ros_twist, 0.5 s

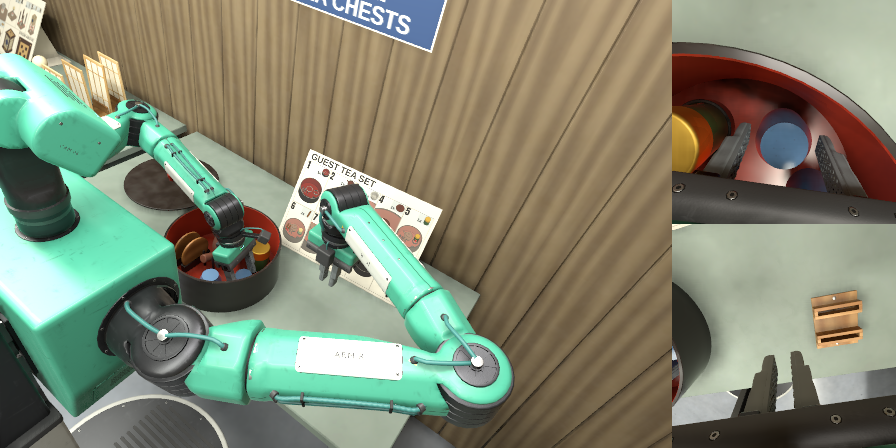R 439 -270 228, 0 1 -100, 0 -100 -1, 15. L 420 -33 59, 5 -25 -97, -98 -18 0, 66. Base. Camera -119 -559 929, 67 35 -66, 57 -81 15

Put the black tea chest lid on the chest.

right_twist: {linear: {x: 0.000, y: 0.000, z: 0.000}, angular: {x: 0.00, y: 0.00, z: 0.00}}
right_gripper: {position: 0.015}
left_twist: {linear: {x: 0.015, y: 0.098, z: 0.145}, angular: {x: 0.04, y: 0.01, z: 0.00}}
left_gripper: {position: 0.066}
cmd_vel: {linear: {x: 0.000, y: 0.000}, angular: {z: 0.000}}
